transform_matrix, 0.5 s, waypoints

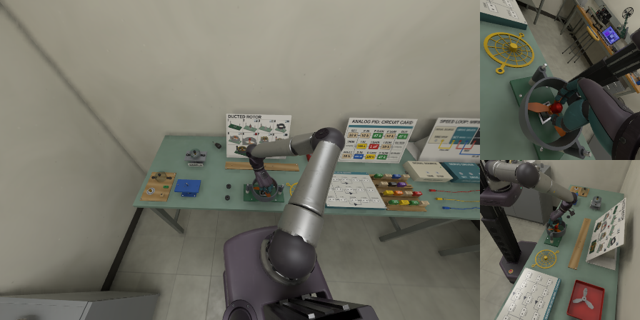R 425 -74 86, 0 0 -100, -91 -41 0, 29, tips 15 25 124, 23 69 125, 7 69 125, -10 40 66, -22 39 60. Base. Head -10 52. Camera 17 140 896, 61 -11 -79, -17 -99 0
matrix: 0.407 -0.914 0.003 0.425 -0.914 -0.407 0.004 -0.074 -0.003 -0.004 -1.000 0.086; gripper: 0.029; thumb: 0.015 0.025 0.124; index: 0.023 0.069 0.125; middle: 0.007 0.069 0.125; ring: -0.010 0.040 0.066; little: -0.022 0.039 0.060
base: 0.000 0.000 0.000
head: -0.173 0.907

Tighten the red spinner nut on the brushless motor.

matrix: 0.422 -0.907 0.005 0.425 -0.907 -0.422 0.002 -0.074 0.000 -0.006 -1.000 0.086; gripper: 0.022; thumb: 0.015 0.030 0.124; index: 0.023 0.065 0.125; middle: 0.007 0.065 0.125; little: -0.021 0.039 0.060
head: -0.171 0.905
